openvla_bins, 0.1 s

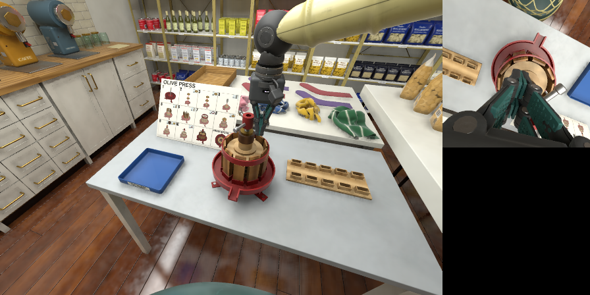R 114 -61 535, 0 77 64, -98 -11 14, 0. Head 11 40. Camera 1352, 0 -77 -64

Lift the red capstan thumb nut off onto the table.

128 123 123 128 128 128 1 128 128
